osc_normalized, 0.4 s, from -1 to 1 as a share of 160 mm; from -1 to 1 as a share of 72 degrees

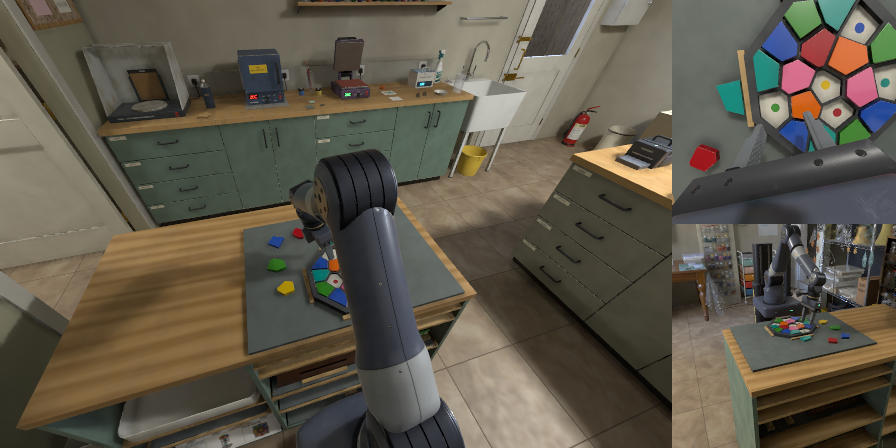R 566 -5 926, -1 -23 -97, -98 -19 5, 55. Base. Camera 21 129 1532, 72 -22 -66, -29 -96 0

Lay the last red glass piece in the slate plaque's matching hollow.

[0.673, 0.262, -0.018, 0.116, 0.066, 0.459, -0.01, 0.000, 0.000, 0.000]
